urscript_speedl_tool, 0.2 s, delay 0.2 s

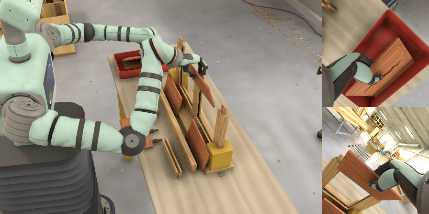R 120 718 967, 30 95 9, 91 -31 26, 9, tips 13 29 104, 18 50 106, 4 52 104. L -101 1019 1528, -23 55 81, -15 -84 53, 9, tips 13 -29 104, 17 -50 105, 3 -50 106. Base. Camera 1075, 0 67 75, 100 0 0

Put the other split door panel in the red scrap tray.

speedl(in_tool([0.007, 0.021, 0.015, 0.03, -0.04, 0.13]), a=5) # right
rq_move(255) # right
set_thumb([0.000, 0.000, 0.000]) # right
set_index([0.000, 0.000, 0.000]) # right
set_middle([0.000, 0.000, 0.000]) # right
speedl(in_tool([-0.004, 0.000, -0.006, 0.00, 0.00, 0.00]), a=5) # left
rq_move(255) # left
set_thumb([-0.001, 0.064, 0.023]) # left
set_index([0.002, -0.035, 0.013]) # left
set_middle([-0.002, -0.018, 0.007]) # left
set_base([0.000, 0.000, 0.00])
